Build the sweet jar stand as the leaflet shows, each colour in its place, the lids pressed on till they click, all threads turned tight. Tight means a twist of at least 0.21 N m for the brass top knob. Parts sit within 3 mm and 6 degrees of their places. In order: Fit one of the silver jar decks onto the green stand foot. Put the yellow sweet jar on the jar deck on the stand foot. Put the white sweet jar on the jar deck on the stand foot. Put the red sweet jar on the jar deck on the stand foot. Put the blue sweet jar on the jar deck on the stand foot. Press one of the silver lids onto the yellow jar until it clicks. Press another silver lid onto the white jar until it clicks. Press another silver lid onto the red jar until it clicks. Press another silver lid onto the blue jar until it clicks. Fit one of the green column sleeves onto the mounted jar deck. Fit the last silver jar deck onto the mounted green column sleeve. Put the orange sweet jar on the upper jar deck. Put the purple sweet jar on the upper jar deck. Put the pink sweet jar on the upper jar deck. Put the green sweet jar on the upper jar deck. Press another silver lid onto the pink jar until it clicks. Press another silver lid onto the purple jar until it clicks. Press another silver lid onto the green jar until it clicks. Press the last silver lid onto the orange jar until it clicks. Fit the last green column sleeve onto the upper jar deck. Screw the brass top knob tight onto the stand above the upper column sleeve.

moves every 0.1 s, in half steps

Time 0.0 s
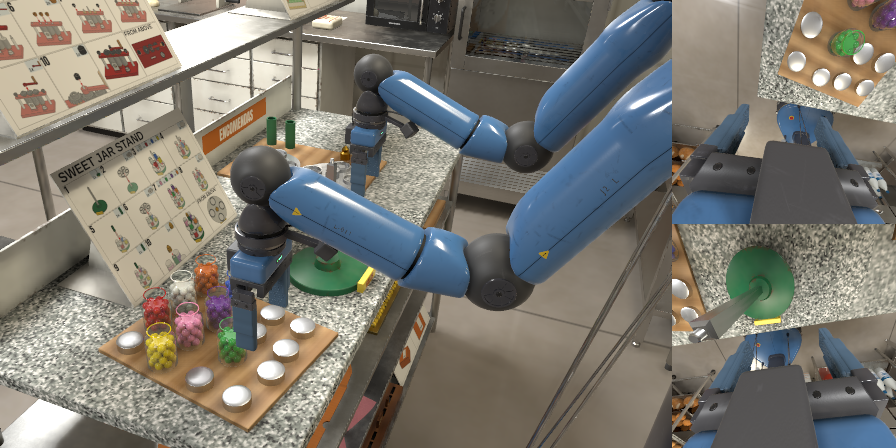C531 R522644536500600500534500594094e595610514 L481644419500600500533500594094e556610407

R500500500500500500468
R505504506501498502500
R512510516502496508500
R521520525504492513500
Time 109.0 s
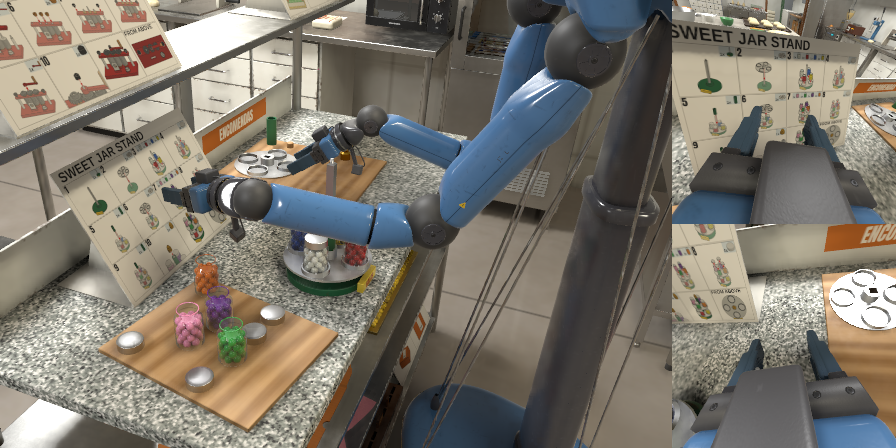C531 R480665604421559518522500598062e605647584 L427647528427526564566500575061e549634482

R473516570499538496500
R475516569499538496500
R475516571499538496500
R475518571499536496500
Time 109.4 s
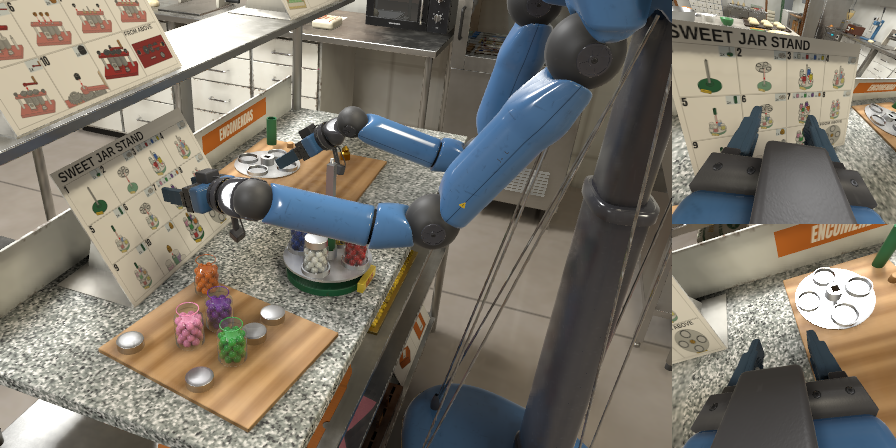C531 R474669620431561539549500587062e594646585 L427647528427526564566500575061e549634482

R475518569497536497500
R477516569497538497500
R477516569497538497500
R477516569497536497500
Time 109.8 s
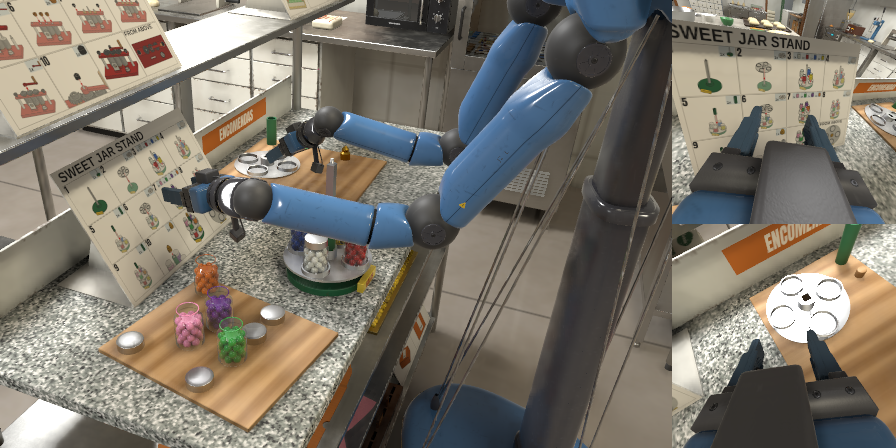C531 R469673636446564555572500570062e580643588 L427647528427526564566500575061e549634482

R478516567497536497500
R480516564497536497500
R481516560497532497500
R480518556498526498500
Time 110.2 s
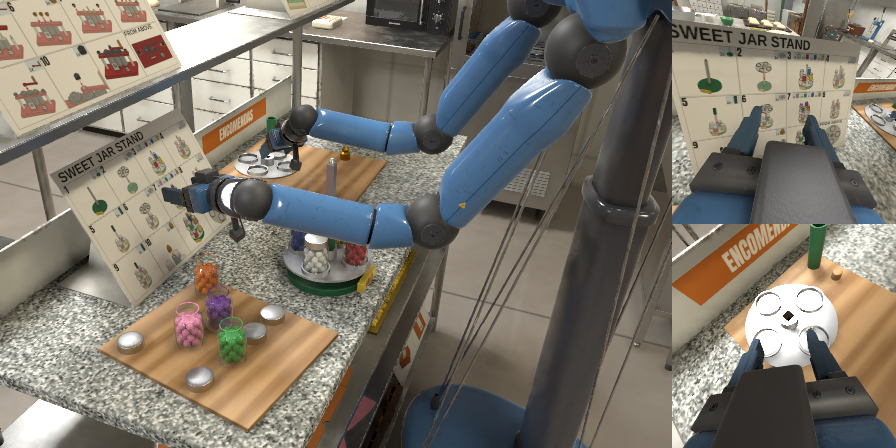C531 R464677650463566565587500549062e565636593 L427647528427526564566500575061e549634482

R483518549498520498500
R488516536498512498500
R492514520500506500500
R498508509
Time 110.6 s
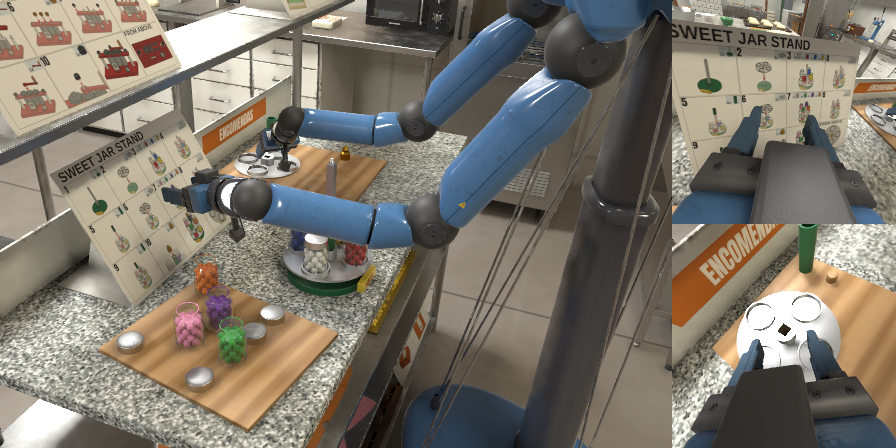C531 R461681657470567568591499541062e556630597 L427647528427526564566500575061e549634482

hold
hold
hold
R496508509
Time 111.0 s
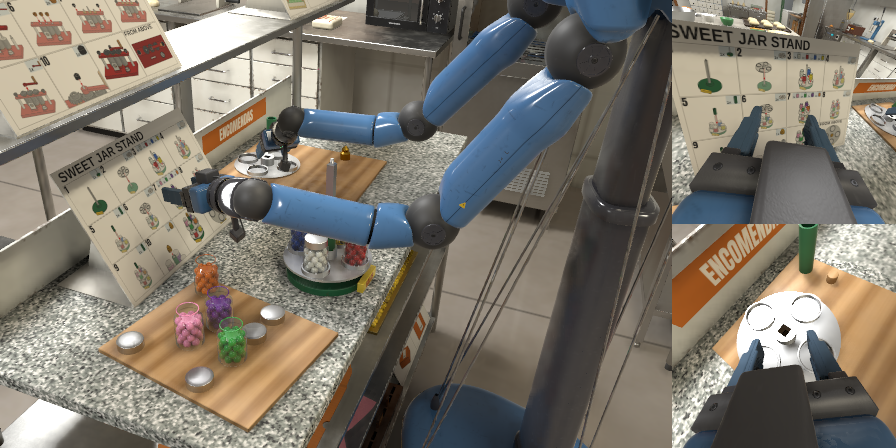C531 R461681657469567568591500542062e556630597 L427647528427526564566500575061e549634482

R494516518
R492518520498502500500
R490520521
R488520521
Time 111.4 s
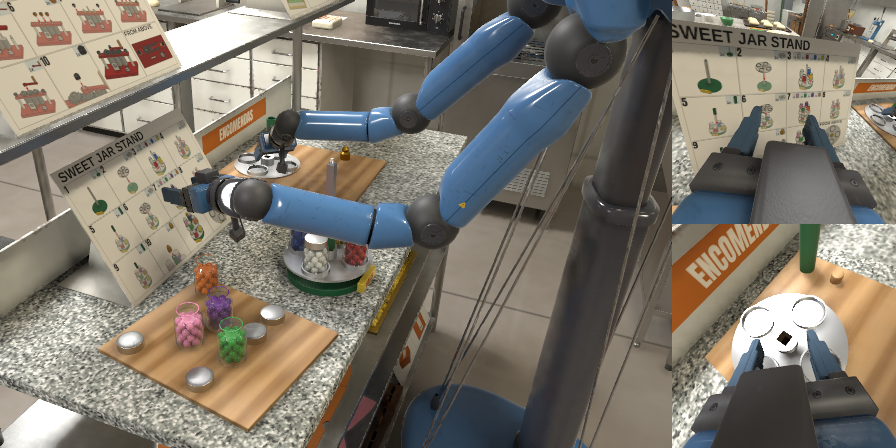C531 R459685662470567568591500541062e552627600 L427647528427526564566500575061e549634482

R490520521
R494516518
R495512513
R497506507
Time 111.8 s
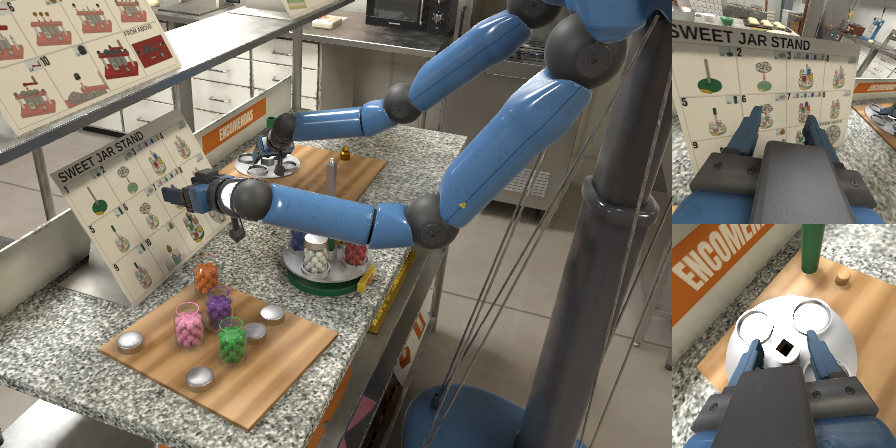C531 R457689665470567568591500541062e547621603 L427647528427526564566500575061e549634482

hold
hold
R500498500500500500460
R500500500500500500460
R500500500500500500460
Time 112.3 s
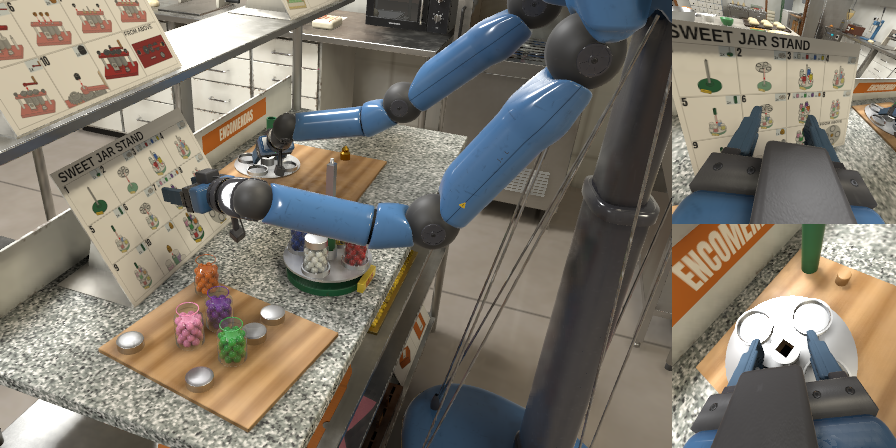C531 R457689666470567568591500541062e546621603 L427647528427526564566500575061e549634482

hold
R500498500500500500460
R500498500500500500490
R500488500500500500490
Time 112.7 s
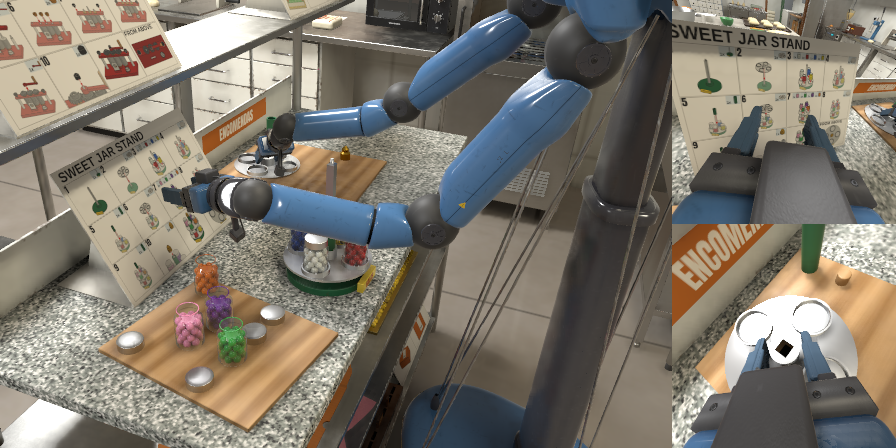C531 R457689666470567568591500541047e546621603 L427647528427526564566500575061e549634482

R500472500500500500490
R501452496500498502500
R505438487502496502500
R510434471502490500500
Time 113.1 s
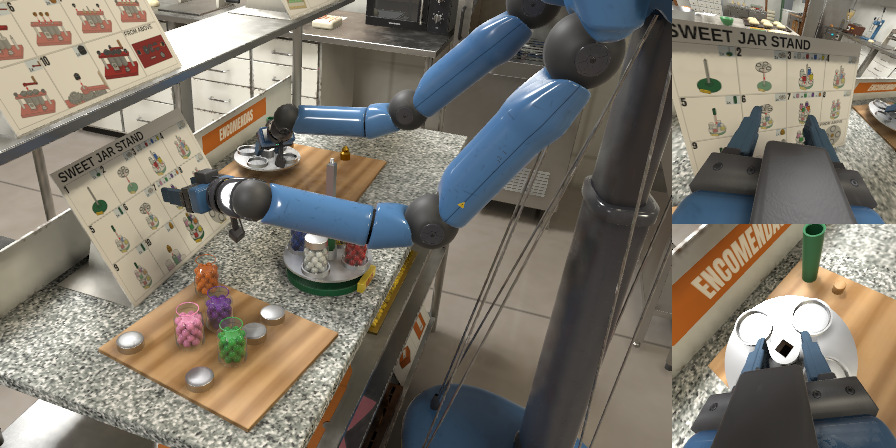C531 R458681664469567567591500542047e551626601 L426647528428526564566500575061e549634482

R515432449500482500500
R521438430500478502500
R525444420502474502500
R526446416502472500500
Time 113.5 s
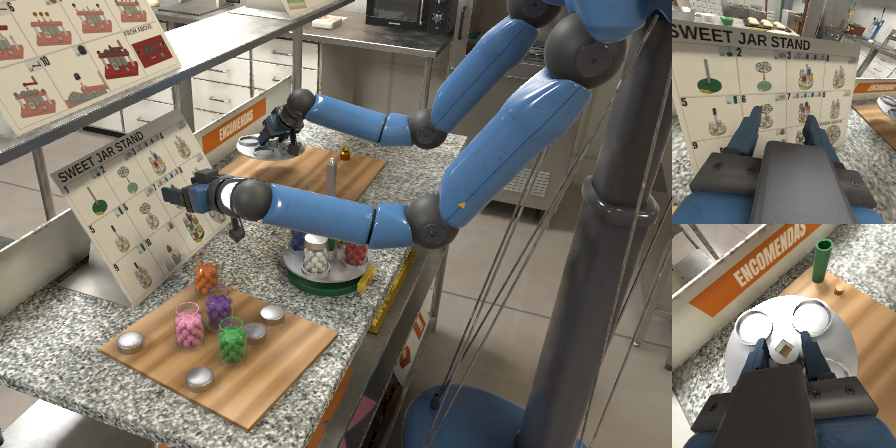C531 R462668650458567561582500557047e564636595 L427647528428526564566500575061e549634482

R527446414502470500500
R527446412500470502500
R527448412500472502500
R525446412500472500500
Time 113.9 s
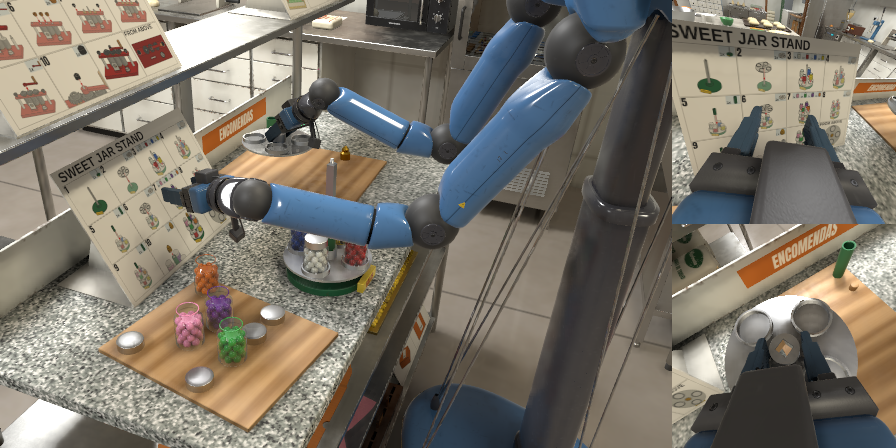C531 R468656631445567550568500574047e575641589 L427647528428526564566500575061e549634482

R525448412500470500500
R527448412500470502500
R527448412500472502500
R527448410500470500500
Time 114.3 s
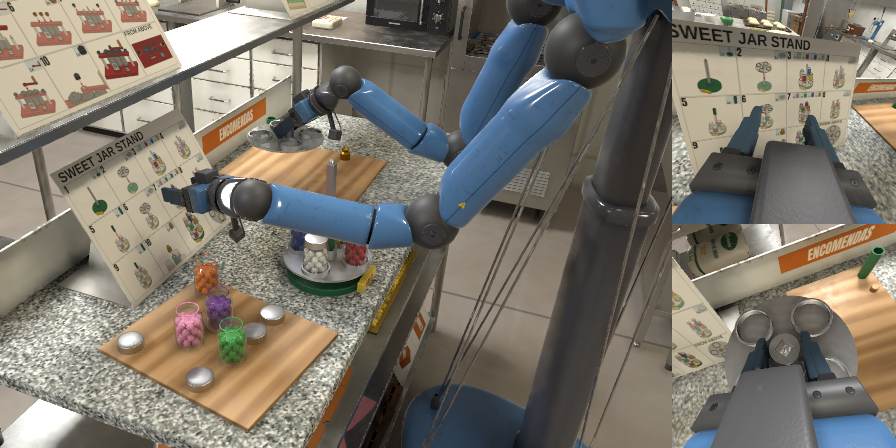C531 R474645612435567536550500587047e582644585 L427647528428526564566500575061e549634482

R529448409500470500500
R529448409500470502500
R529450409500470502500
R529450409500470500500
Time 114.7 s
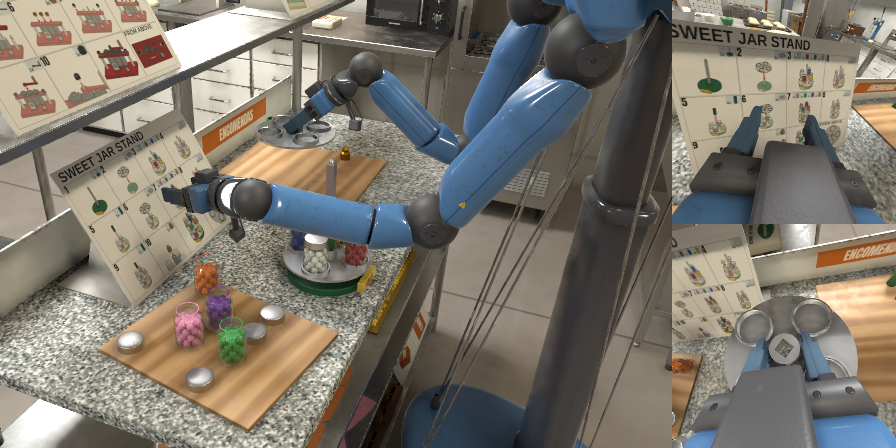C531 R480636594429567523531500595047e585645583 L427647528428526564566500575061e549634482

R529448409500470500500
R529448409500470500500
R530450407500470500500
R530452407500470502500
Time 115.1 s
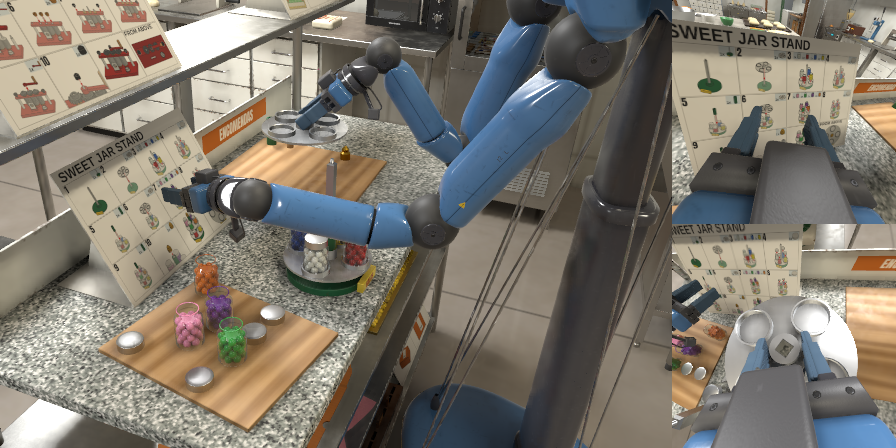C531 R487624572426567504506500600047e583644579 L427647528427526564566500575061e549634482

R532456405498470502500
R533466402498470500500
R534472398500470500500
R533482400500472500500
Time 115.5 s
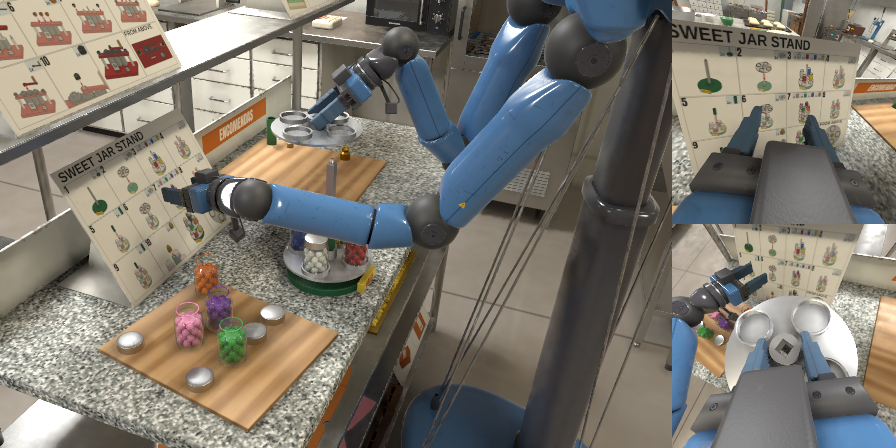C531 R494616550427567487483500599047e580643573 L427647528427526564566500575061e549634482

R532492407498474500500
R528502418498476500500
R522510433500480500500
R516516453500486500500
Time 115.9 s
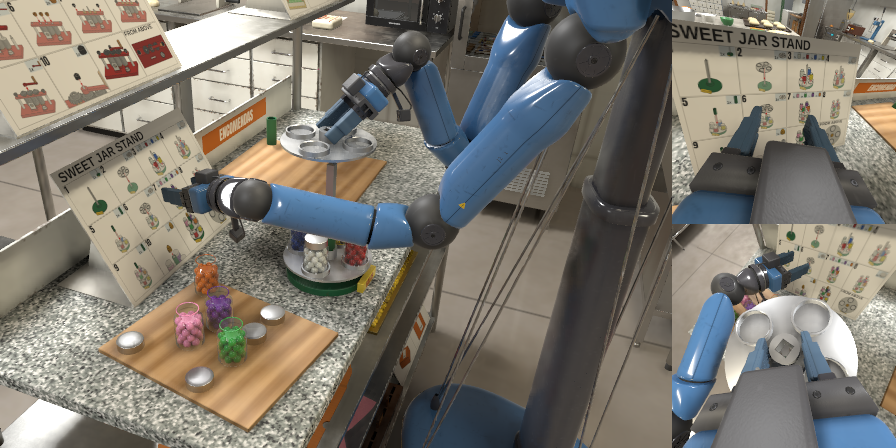C531 R500617532431567475466500594047e582643570 L427647528427526564566500575061e549634482

R511518475
R506514488
hold
R500498500498498502500
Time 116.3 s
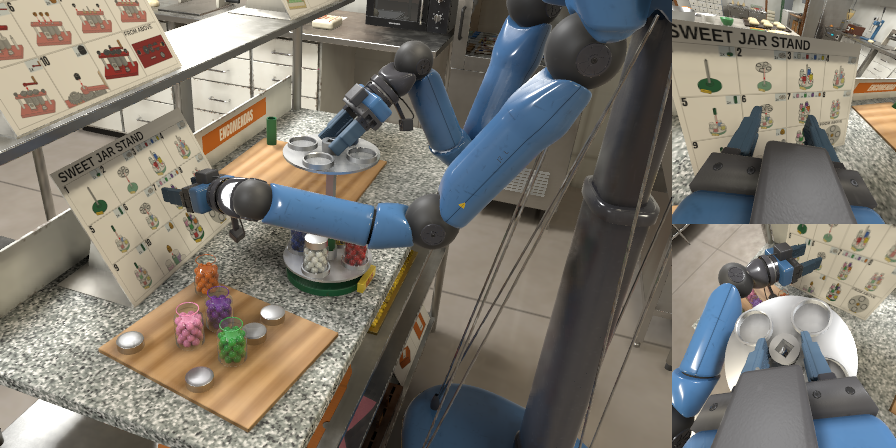C531 R502620529431567473463500593047e584643570 L427647528427526564566500575061e549634482

hold
R502498502500500500500
R504500501
R504502499
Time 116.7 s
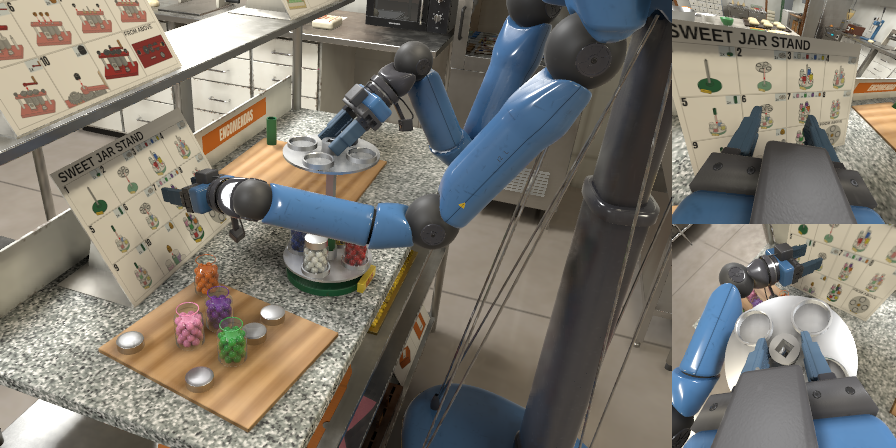C531 R502621529431567472462500593047e585644570 L427647528428526564566500575061e549634482

R502506500
R502508500
R502508502
R502506502
